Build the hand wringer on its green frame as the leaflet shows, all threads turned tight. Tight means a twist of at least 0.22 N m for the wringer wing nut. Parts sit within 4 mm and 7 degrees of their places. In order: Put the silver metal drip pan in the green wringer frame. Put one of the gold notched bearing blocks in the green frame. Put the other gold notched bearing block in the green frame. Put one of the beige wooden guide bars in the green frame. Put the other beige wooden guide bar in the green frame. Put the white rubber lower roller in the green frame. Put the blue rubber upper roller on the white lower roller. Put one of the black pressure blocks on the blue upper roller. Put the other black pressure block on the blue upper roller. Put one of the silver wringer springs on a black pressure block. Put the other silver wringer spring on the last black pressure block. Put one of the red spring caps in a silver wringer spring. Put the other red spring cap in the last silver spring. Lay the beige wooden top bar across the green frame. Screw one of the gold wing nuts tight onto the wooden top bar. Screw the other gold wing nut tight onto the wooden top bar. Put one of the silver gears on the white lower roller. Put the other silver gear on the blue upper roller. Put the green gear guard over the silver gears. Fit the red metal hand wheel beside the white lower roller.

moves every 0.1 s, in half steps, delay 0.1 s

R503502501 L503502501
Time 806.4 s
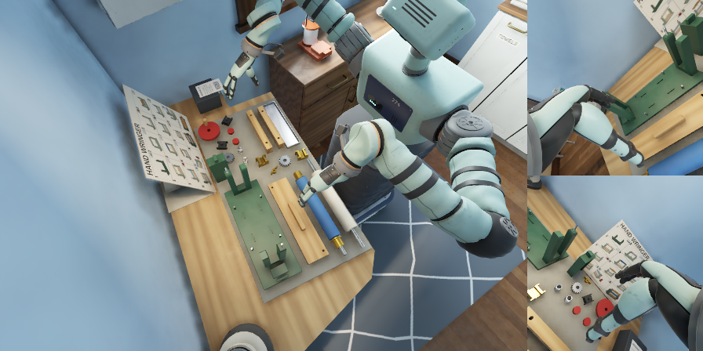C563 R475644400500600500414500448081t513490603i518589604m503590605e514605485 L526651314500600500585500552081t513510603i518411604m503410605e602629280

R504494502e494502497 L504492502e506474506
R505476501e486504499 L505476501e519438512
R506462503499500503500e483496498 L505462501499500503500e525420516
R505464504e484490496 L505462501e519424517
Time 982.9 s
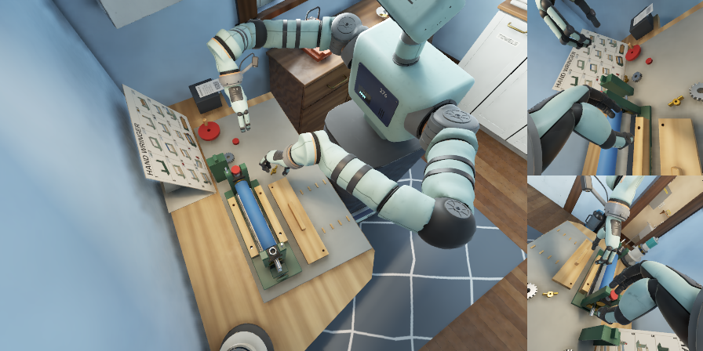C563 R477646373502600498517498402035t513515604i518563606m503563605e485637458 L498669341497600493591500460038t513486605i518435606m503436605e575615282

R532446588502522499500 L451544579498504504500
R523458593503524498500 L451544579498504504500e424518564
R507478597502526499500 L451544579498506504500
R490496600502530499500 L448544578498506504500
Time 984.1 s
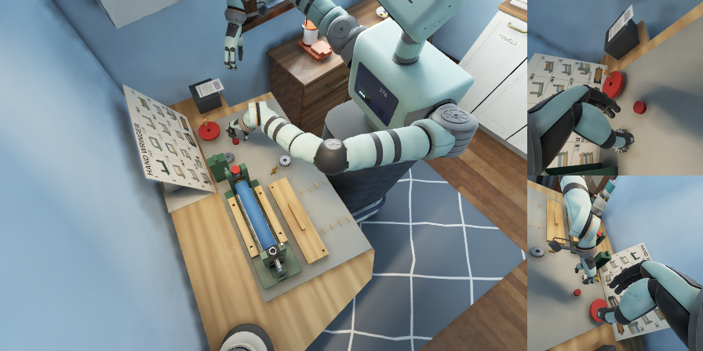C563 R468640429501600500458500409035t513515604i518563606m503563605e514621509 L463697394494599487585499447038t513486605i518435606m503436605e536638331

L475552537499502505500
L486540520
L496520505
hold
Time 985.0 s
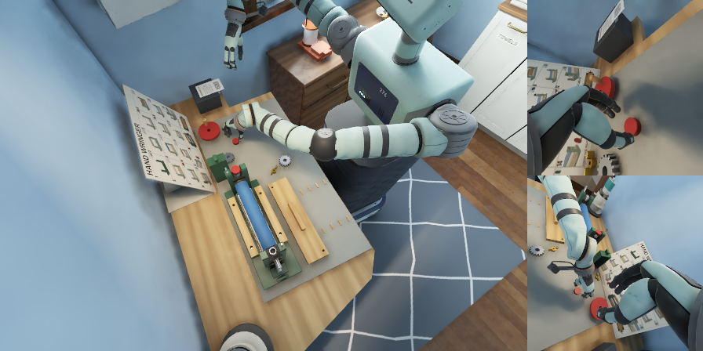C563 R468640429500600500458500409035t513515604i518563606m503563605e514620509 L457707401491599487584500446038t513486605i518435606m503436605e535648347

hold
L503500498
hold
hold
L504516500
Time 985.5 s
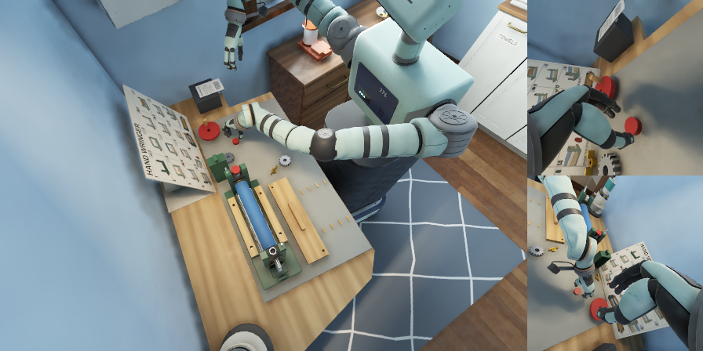C563 R468640429500600500458500409035t513515604i518563606m503563605e514621509 L457707401491599487584500446038t513486605i518435606m503436605e535648347

L504530500
L504530500
L503522498
L504514500
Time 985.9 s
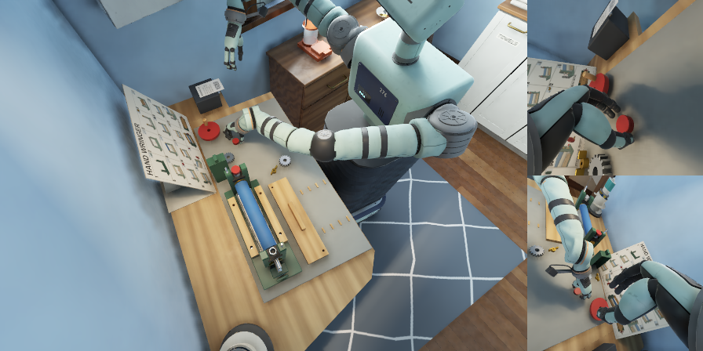C563 R468640429500600500458500409035t513515604i518563606m503563605e514621509 L457712401491599487584500446038t513486605i518435606m503436605e535651348

hold
hold
Lt500497500i500504500m500503500
Lt500495500i500506500m500505500
Lm500505500
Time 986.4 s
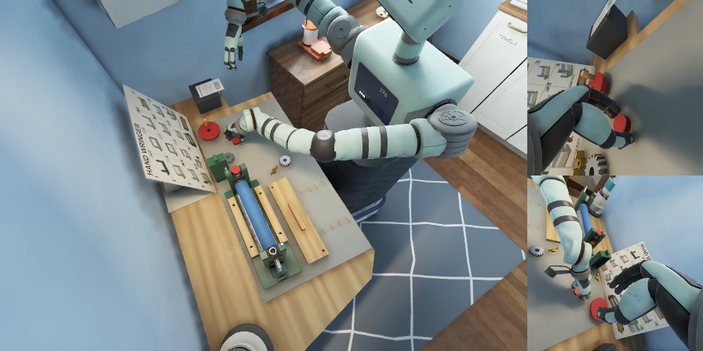C563 R468640429500600500458500409035t513515604i518563606m503563605e514621509 L457713401491599487584501446036t513485605i517435606m503437605e536652348

L503502498t500495500i500507500m500505500
Lt500495500i501508500m500505500
Lt500494500i501509499m500505500
Lt500499500i500510499m500501500
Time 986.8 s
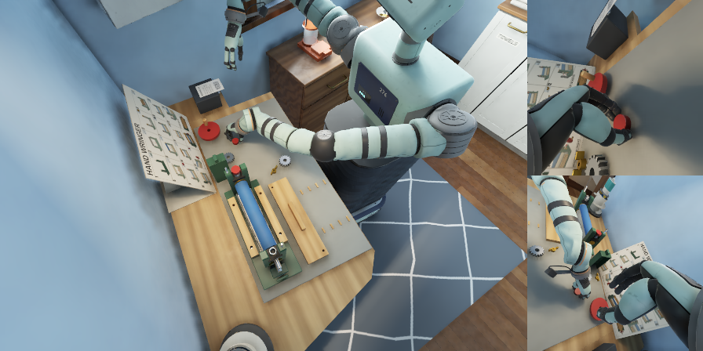C563 R468640429500600500458500409035t513515604i518563606m503563605e514621509 L457713401491599487584501446027t513480605i518438606m503442606e536652348

Li500510499
Lt500497499i500503499m500502499
Lt500489497i500507498m500505499
Lt501481495i499511496m500507498
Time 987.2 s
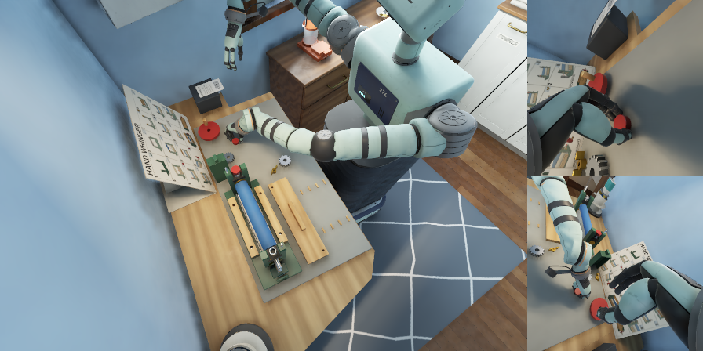C563 R468640429500600500458500409035t513515604i518563606m503563605e514621509 L457713401491599487584501446025t513480605i518443606m503443606e536652348

Lt501478493i499514495m501508497
L503500498
L503494498e497484502
L503486498t501486496i500509498m500506498
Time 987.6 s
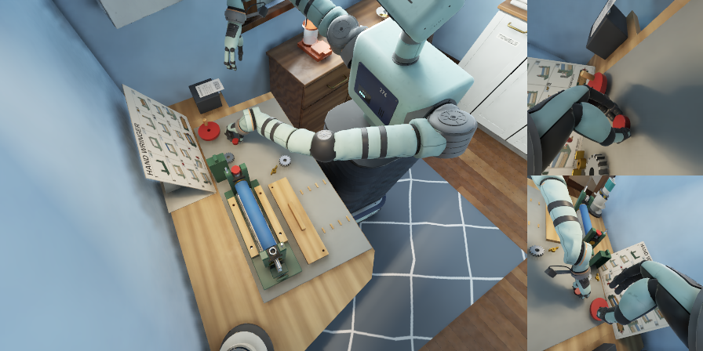C563 R468640429500600500458500409035t513515604i518563606m503563605e514621509 L457713401491599487584500446021t513478605i518445605m504443606e536652348

L503472498i500508498
L504460500
L503458498
L502462499
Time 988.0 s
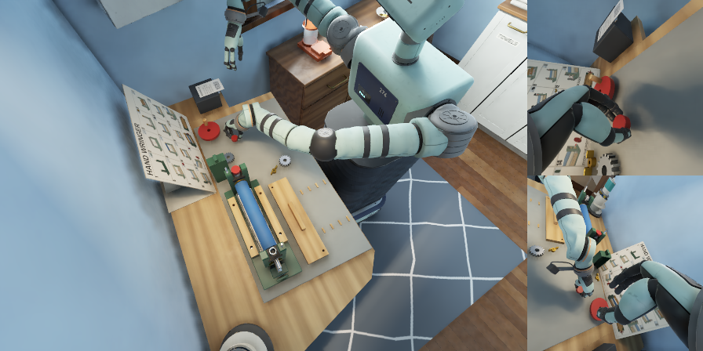C563 R468640429500600500458500409035t513515604i518563606m503563605e514621509 L457706401491599487584500446022t513478605i518444605m503443606e535647347

L504478500
L504494500
hold
hold
L510476473500504500500
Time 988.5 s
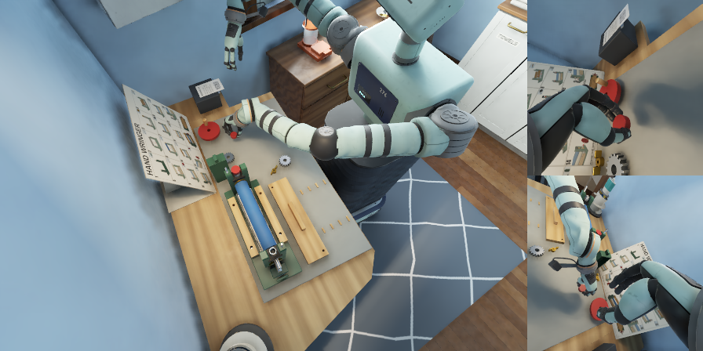C563 R468640429500600500458500409035t513515604i518563606m503563605e514621509 L457702401491599487584500446022t513478605i518444605m503443606e534644345

L518450446500508500500
L523434432500510500500t501483495i499510497m501507497
L526428425502510499500t502482495i499511497e514446416
L526428425502510499500t502480493i499512496m501508497
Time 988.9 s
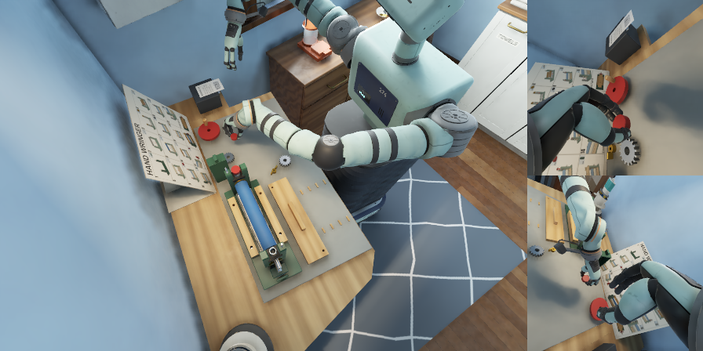C563 R468640429500600500458500409035t513515604i518563606m503563605e514621509 L460692392490599487581501442022t513478605i518445605m503443606e535638332

L526426425501510497500
L526426425501510497500
L526426425501510497500
L527426422499510498500
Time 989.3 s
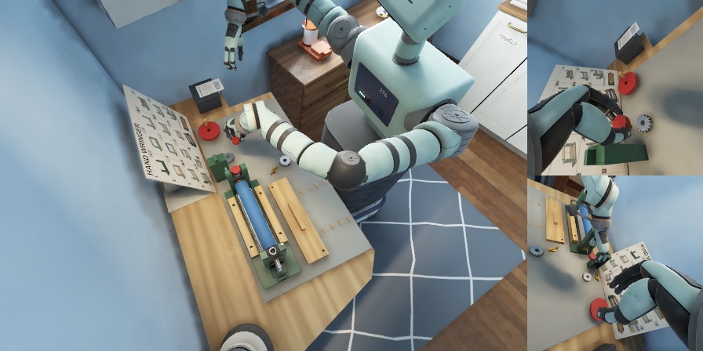C563 R468640429500600500458500409035t513515604i518563606m503563605e514620509 L465676375489599489577501436021t513478604i518445605m504443605e541628315

L527428422499510498500
L528432420502512499500
L529438414502512499500
L531448409501512497500
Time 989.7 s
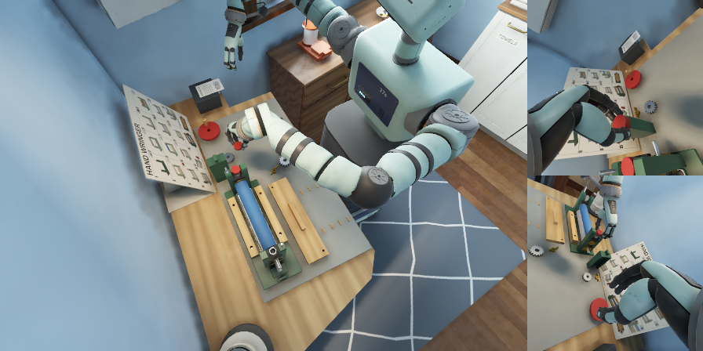C563 R468640429500600500458500409035t513515604i518563606m503563605e514620509 L471660358489599490571501430021t513478604i518445605m504443605e550623301

L530456404501512497500
L531466402501514497500
L534474398499514498500e541496463
L534484398500514500500e540498466
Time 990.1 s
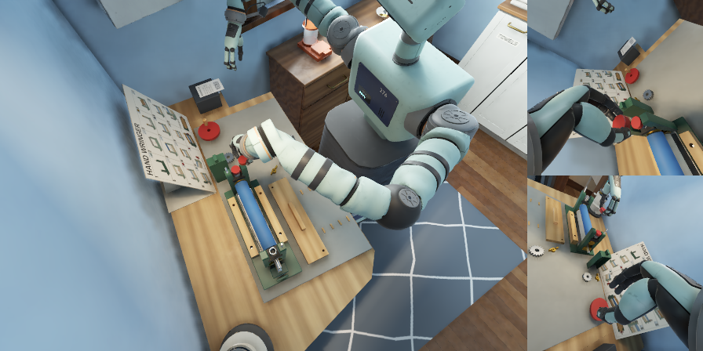C563 R468640429500600500458500409035t513515604i518563606m503563605e514620509 L477650338489599492564501423021t513478604i518445605m504443605e560622291

L534490395502514499500e536504470
L534498395501514497500e534504476
L535504397500514500500
L534514398500514500500
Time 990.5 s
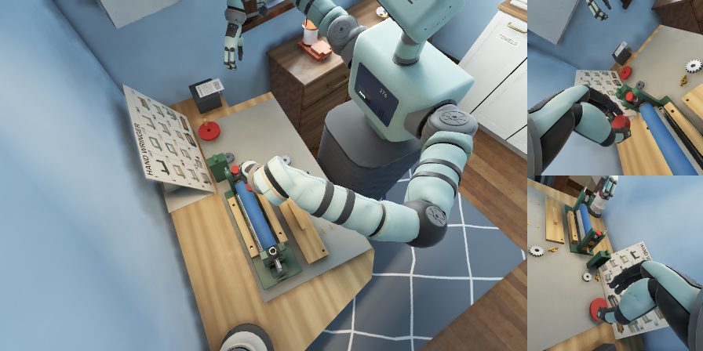C563 R468640429500600500458500409035t513515604i518563606m503563605e514620509 L484647315488599493556501417021t513477604i518445605m504443605e570623283

L534520398501514497500
L533530401501512497500
L530542407500512500500
L525556423500510500500
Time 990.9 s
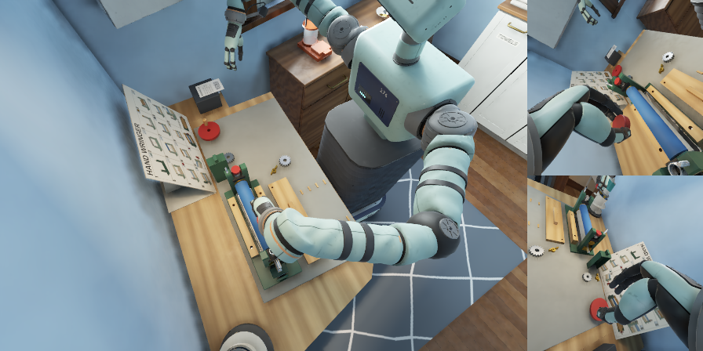C563 R468640429500600500458500409035t513515604i518563606m503563605e514620509 L492651293488599496547502412021t513477604i518445605m504443605e575628279

L519568445499508498500
L513572470t502483495i499510497
L507566492t501485496i499509498m500507498
L504538500t501486497i499508498
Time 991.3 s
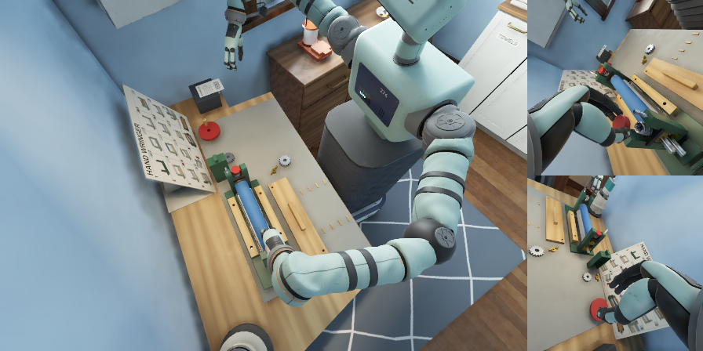C563 R468640428500600500458500409035t513515604i518563606m503563605e514620509 L496665280488599497541502409021t513478604i518445605m504443605e577635277

L503512501
hold
hold
R503502501
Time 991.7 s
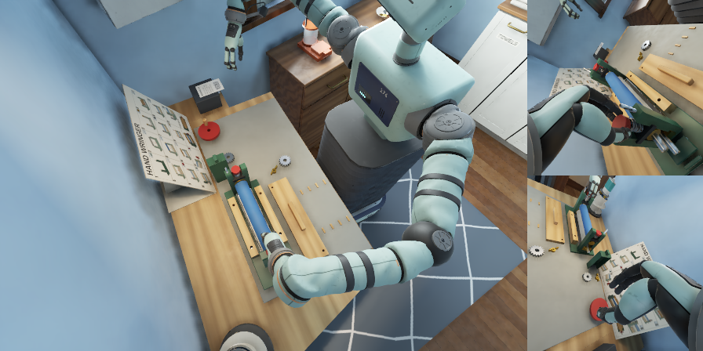C563 R468640429500600500458500409035t513515604i518563606m503563605e514620509 L496670280488599496541501409022t514478605i518444606m503443605e578637277

hold
hold
L504504502
hold
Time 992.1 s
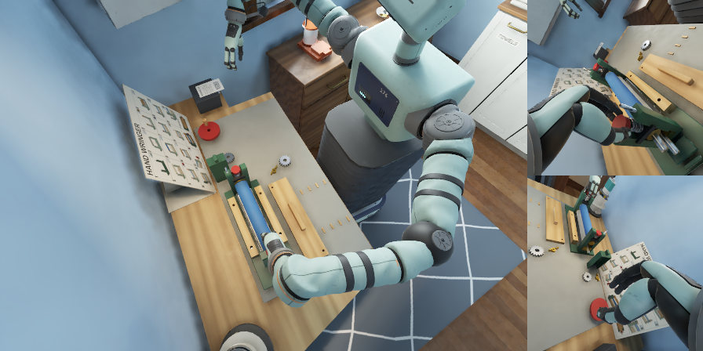C563 R468640429500600500458501409035t513515604i518563606m503563605e514620509 L496670280488599496541501409022t514478605i518444606m503443605e578637277

hold
hold
L504502502500500496500
L505504504500498491500
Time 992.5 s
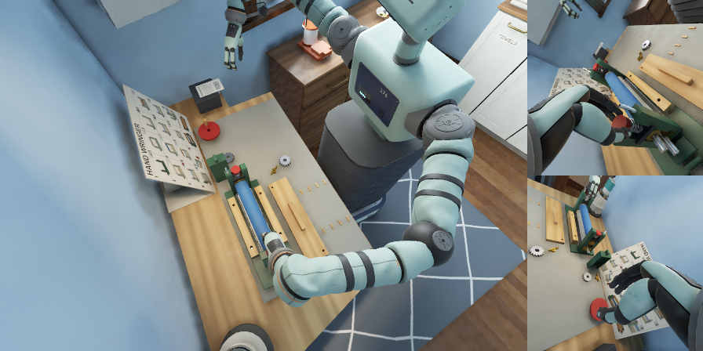C563 R468640429500600500458500409035t513515604i518563606m503563605e514620509 L496670280488599496541501409022t514478605i518445606m503443605e578637277

L503508505500498493500
L502510503500500496500
L503512501
L504512500
